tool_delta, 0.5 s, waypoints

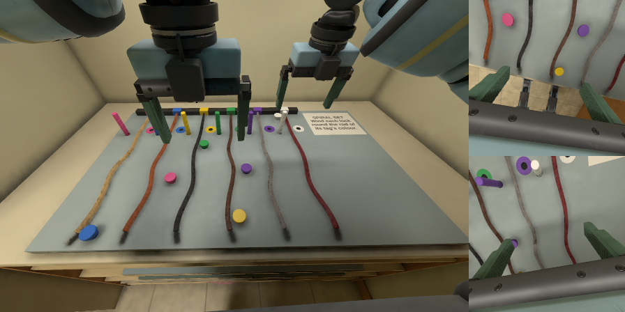R 171 193 359, 0 100 9, 100 -1 1, 110. L -50 160 200, 0 100 0, 100 0 5, 110. Base. Head -3 47. Camera 1195, 0 73 68, 100 0 0

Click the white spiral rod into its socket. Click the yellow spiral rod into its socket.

R518500513500500500477 L552478520500500500474 B500500500 E500499
